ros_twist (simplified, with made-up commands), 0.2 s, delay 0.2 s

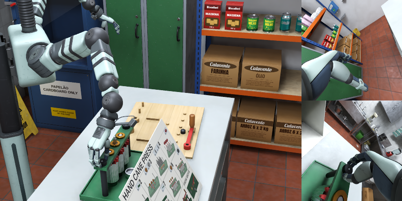R 163 -733 161, 0 -1 -100, -81 -59 0, 28, tips 13 18 104, 20 58 105, 5 59 105, -8 33 55. L 489 275 246, 0 0 -100, -100 0 0, 81, tips 13 10 103, 18 -89 104, 3 -89 105, -11 -90 102. Base. Camera -88 -1901 1013, 31 83 -47, 93 -36 -3

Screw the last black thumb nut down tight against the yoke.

right_twist: {linear: {x: -0.003, y: -0.004, z: 0.000}, angular: {x: 0.00, y: 0.01, z: -0.03}}
right_gripper: {position: 0.024}
right_thumb: {thumb_x: 0.000, thumb_y: 0.000, thumb_z: 0.000}
right_index: {index_x: 0.001, index_y: 0.015, index_z: -0.003}
right_middle: {middle_x: 0.000, middle_y: -0.013, middle_z: 0.000}
right_ring: {ring_x: 0.000, ring_y: 0.000, ring_z: 0.000}
left_twist: {linear: {x: -0.002, y: -0.001, z: 0.001}, angular: {x: 0.00, y: 0.00, z: 0.00}}
left_gripper: {position: 0.081}
left_thumb: {thumb_x: 0.000, thumb_y: 0.000, thumb_z: 0.000}
left_index: {index_x: 0.000, index_y: 0.000, index_z: 0.000}
left_middle: {middle_x: 0.000, middle_y: 0.000, middle_z: 0.000}
left_ring: {ring_x: 0.000, ring_y: 0.000, ring_z: 0.000}
cmd_vel: {linear: {x: 0.000, y: 0.000}, angular: {z: 0.00}}
